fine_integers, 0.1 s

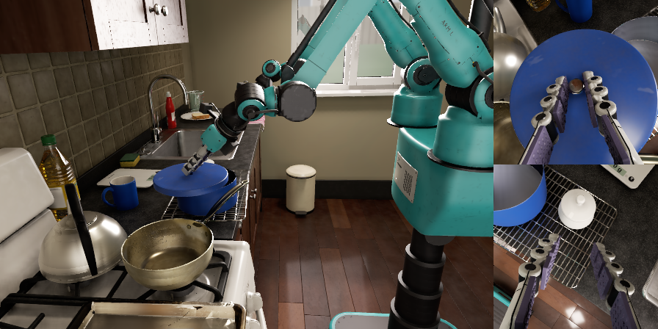R 662 -207 200, 55 25 -79, 42 -91 0, 42. L 722 192 208, 66 -26 -71, -38 -93 -1, 20. Camera 481 997 527, 11 -93 -36, -99 -10 -4
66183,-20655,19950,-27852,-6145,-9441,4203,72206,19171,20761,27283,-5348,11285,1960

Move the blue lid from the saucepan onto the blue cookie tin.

66192,-20684,19939,-27845,-6146,-9437,4202,72327,12334,20884,26750,-6442,11015,85
